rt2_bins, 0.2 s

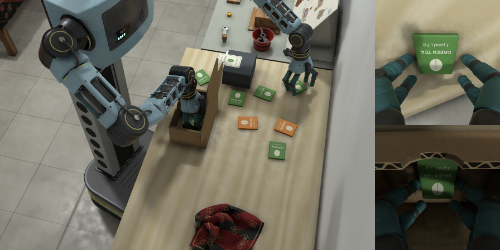R 330 42 35, 21 6 -97, -31 95 -1, 47, tips 19 -31 131, 19 32 131, -19 27 130, -19 -27 130. L 569 391 19, 20 -10 -97, 45 89 0, 68, tips 18 42 131, 19 -42 131, -19 -42 131, -19 42 131. Base. Camera 865 -760 1311, -35 48 -80, 84 55 -4

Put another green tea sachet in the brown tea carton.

0 128 128 127 128 128 128 182 128 128 128 128 128 128 128 128 128 128 128 128 128 128 128 128 128 128 98 128 128 128 128 128 128 128 128 128 128 128 128 128 128 128
